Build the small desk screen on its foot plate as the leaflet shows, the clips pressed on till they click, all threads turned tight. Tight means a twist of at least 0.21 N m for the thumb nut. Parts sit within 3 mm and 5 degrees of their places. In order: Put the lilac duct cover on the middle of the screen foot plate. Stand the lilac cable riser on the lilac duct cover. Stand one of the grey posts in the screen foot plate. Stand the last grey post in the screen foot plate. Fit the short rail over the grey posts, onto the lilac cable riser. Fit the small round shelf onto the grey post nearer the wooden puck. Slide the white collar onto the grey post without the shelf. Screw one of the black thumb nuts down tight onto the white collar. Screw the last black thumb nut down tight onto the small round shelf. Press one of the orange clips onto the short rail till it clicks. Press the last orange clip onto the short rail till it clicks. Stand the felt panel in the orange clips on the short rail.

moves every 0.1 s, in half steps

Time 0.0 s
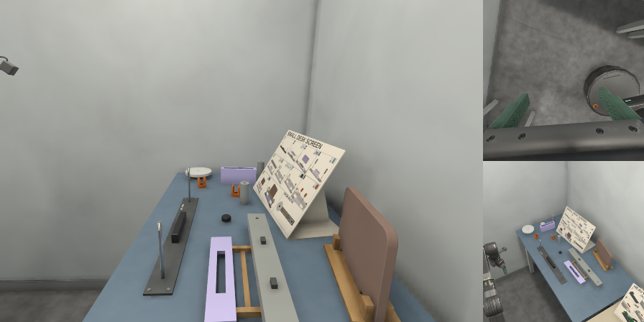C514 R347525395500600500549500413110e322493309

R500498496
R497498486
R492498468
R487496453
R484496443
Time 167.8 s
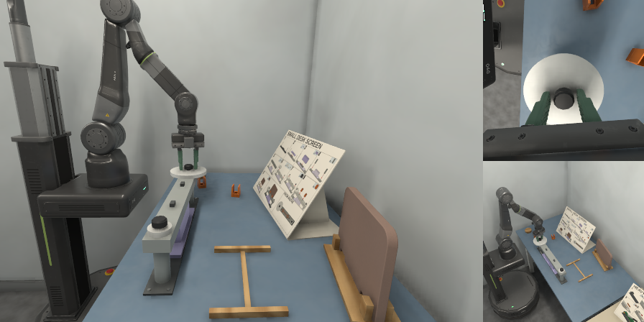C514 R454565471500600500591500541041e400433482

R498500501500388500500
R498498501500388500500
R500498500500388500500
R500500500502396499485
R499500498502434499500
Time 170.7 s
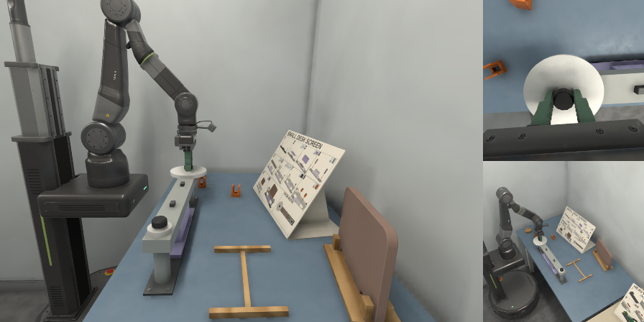C514 R454565471500600500498500400031e400433482

R496500500501612502500
R496500500501614502500
R496500500500614500500
R496500502500612500500
R496500502500612500500
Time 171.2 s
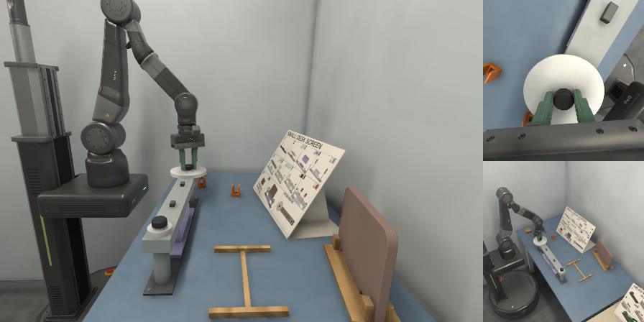C514 R454565471500600500413500452031e400433482

R496500502500612500500
R496500502500612500500
R496500502500614500500
R496500502500614500500
R499500503500612500500
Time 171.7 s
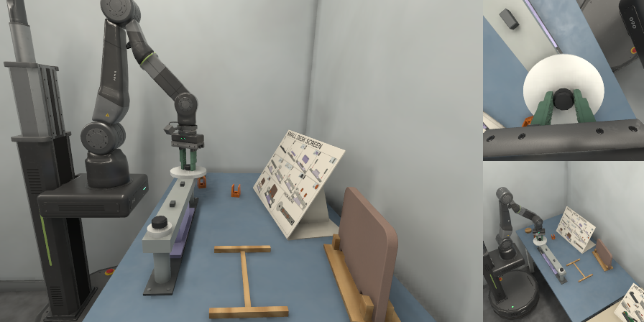C514 R454565471500600500414500551031e400433482

R499500503500612500500
R499500503500606500510
R499500503500566500500
R498500501500524500500
hold
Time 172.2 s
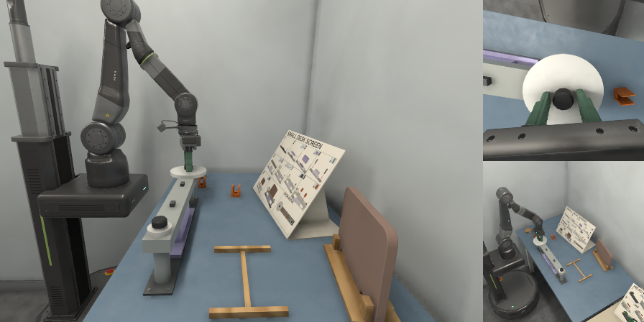C514 R454566471500600500469500595041e400433482

hold
hold
R500500500500454500500
R500500500500408500500
R500498500500390500500
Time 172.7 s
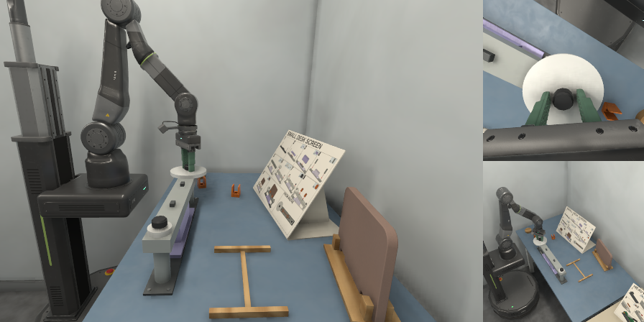C514 R454566471500600500432500573041e400433482

R498498501500388500500
R498500501500388500500
R500500500500388500500
R500500500501388502500
R500500500501388502500
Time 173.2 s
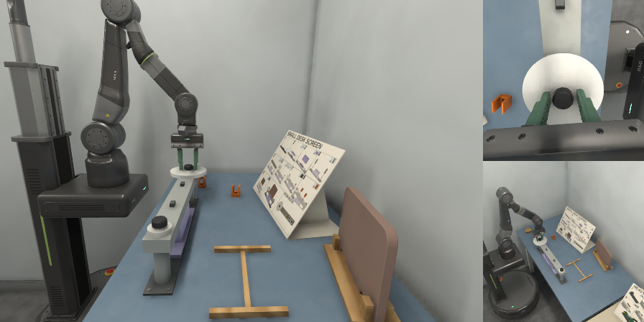C514 R454566471500600500401500489041e400433482

R500500500502388499500
R499498498502388499500
R497498499500388500500
R498500501500388500500
R500500500500388500500
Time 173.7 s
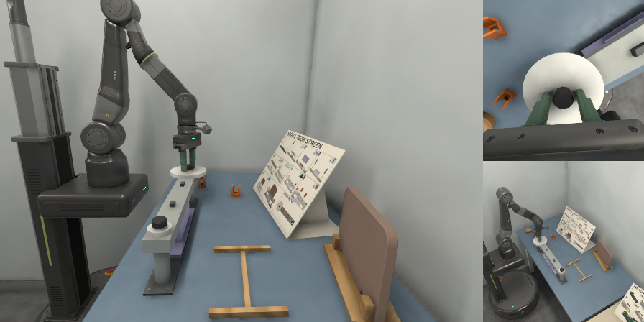C514 R454566471500600500469500405041e400433482

R500500500500388500500
R500500500500388500500
R498500501500388500500
R498498501500388500500
R500498500500394500481
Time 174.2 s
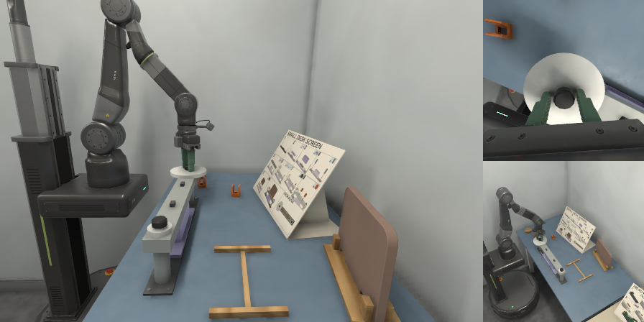C514 R454565471500600500566500425041e400433482

R500500500500434500500
R500500500500476500500
hold
hold
hold
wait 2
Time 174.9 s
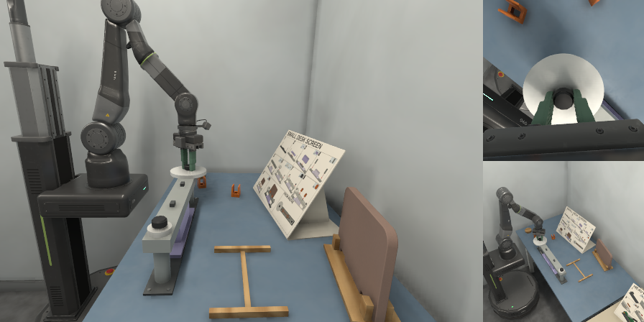C514 R454566471500600500580500439030e400433482

R497500499500544500490
R497500499500588500500
R497500499500604500500
R497500499500606500500
R497500499500606500500
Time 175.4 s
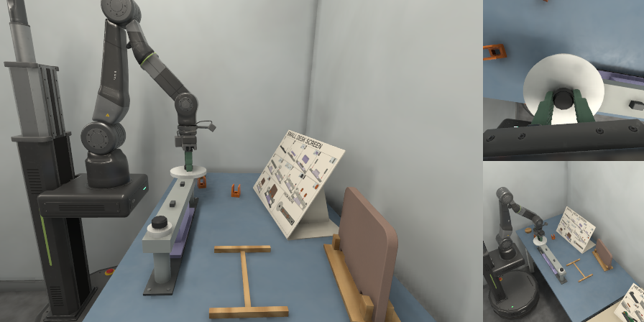C514 R454566471500600500522500402030e400433482

R497500499500606500500
R497500499500606500500
R497500499500606500500
R496500500500608500500
R496500502500608500500
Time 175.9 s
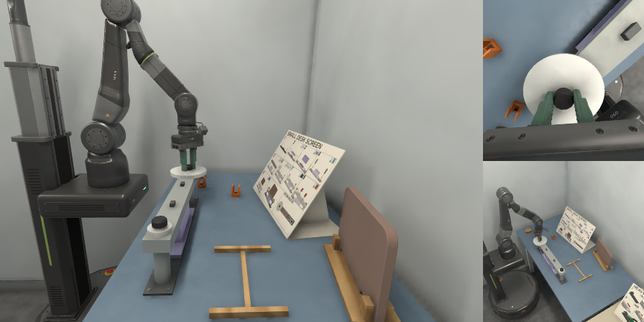C514 R454566471500600500431500427030e400433482

R496500502500606500500
R498500501500606500500
R497500499500606500500
R497500499500600500500
R498500501500562500500
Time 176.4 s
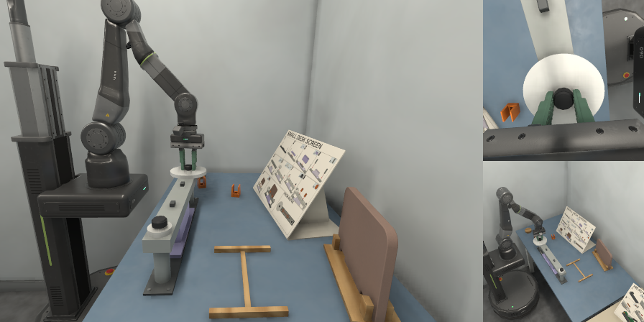C514 R454566471500600500401500515029e400433482

R498500501500524500500
hold
hold
R498500501501526502500
R498500501501546502500
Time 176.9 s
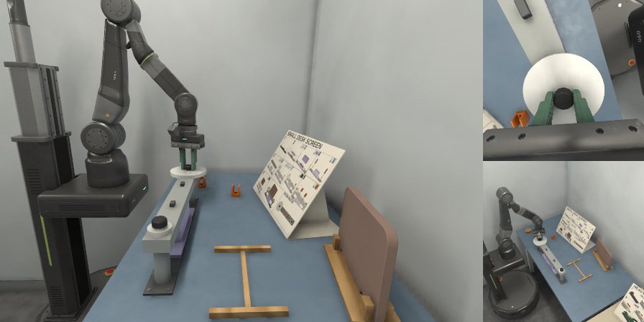C514 R454566471500600500405500530029e400433482

R497500499500536500500
hold
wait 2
R497500499500504500517
hold
hold
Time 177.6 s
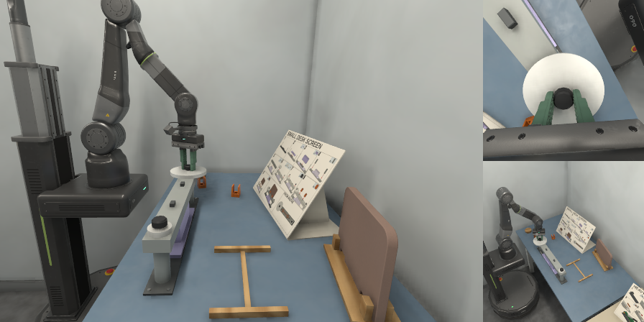C514 R454566471500600500410500543029e400433482

hold
hold
hold
hold
hold
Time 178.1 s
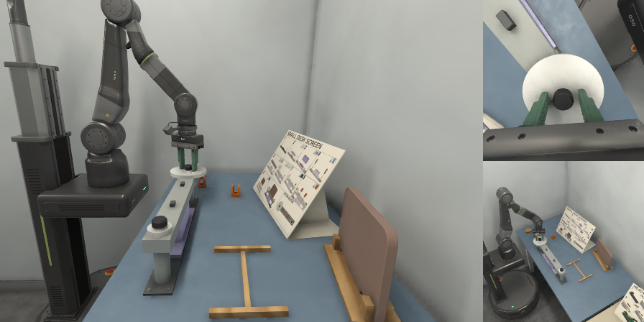C514 R454566471500600500411500545046e400433482

R498470501
R505444504500498500500
R529446517500494500500
R558468529500488500504
R581492539500484500500
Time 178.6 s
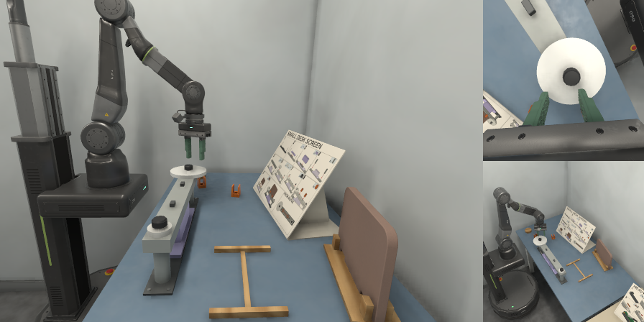C514 R462556475500600500408500539046e395432482

R588512545500480500506
R588534545500480500500
R582548541500482500500
R574562538500484500500
R567572533502486499503
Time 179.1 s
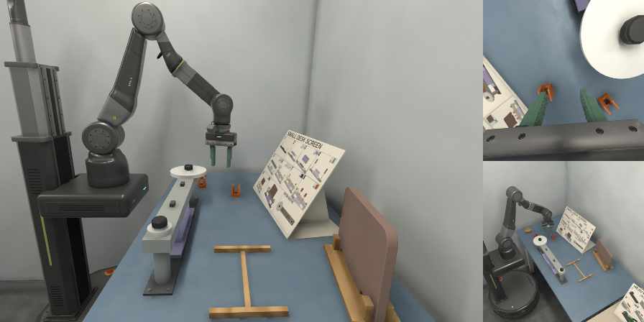C514 R484568486499600499403499523055e419440489

R561576531502488499500
R558574529501488497500
R546562524499490498500
R533544517500492500500
R516522510
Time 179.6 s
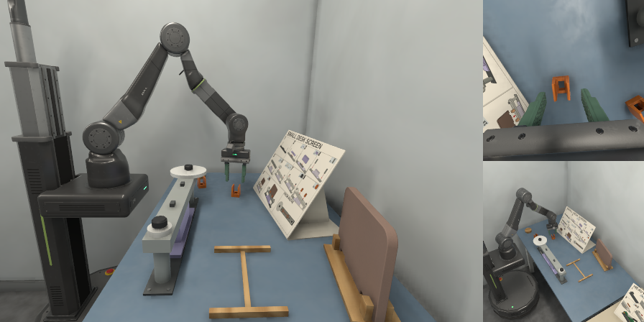C514 R497584493499600500401499514055e439452495

hold
R498498501
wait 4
R497498499
hold
hold
R499516498
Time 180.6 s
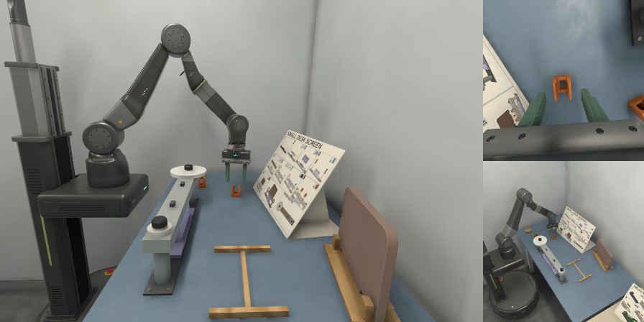C514 R497584493499600500401499514055e440453496

R501536497
R501546497
R500546500
R497544499
R497536499
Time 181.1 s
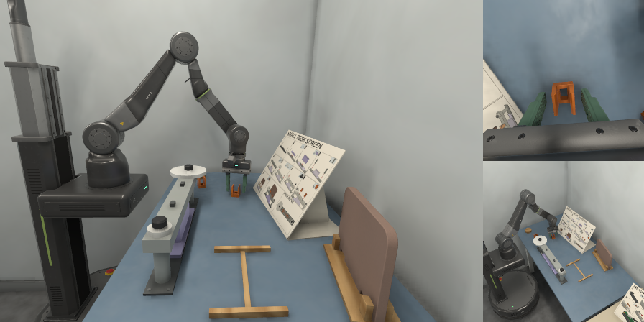C514 R497596493499600500401499514055e447459497

R497520499
hold
hold
R500498500499500498460
R500500500500500500460
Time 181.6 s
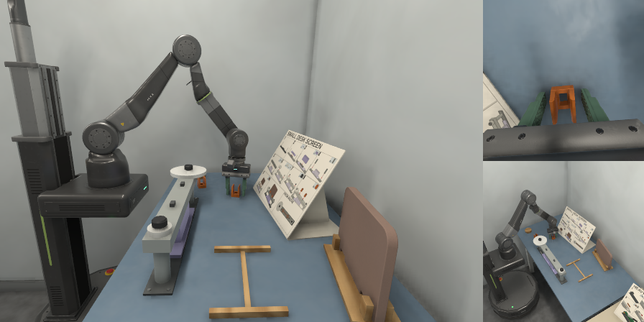C514 R497598493500600500401500514055e449461498

R498500501502500499460
R497498499502500499460
R497498499500500500490
R500498500500500500490
R500498500500500500490
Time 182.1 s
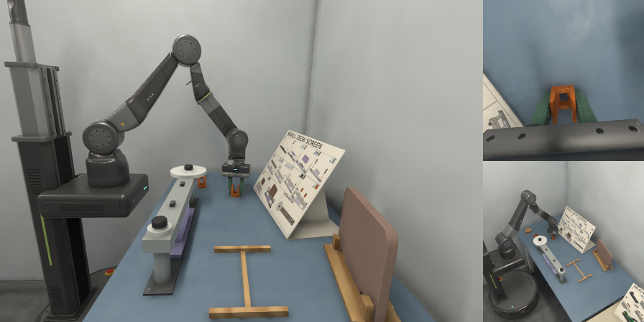C514 R497598493500600500401500514033e449461498

hold
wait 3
R492474493500498500500
R485446483
R474426466500496500500
R465422453500496500500
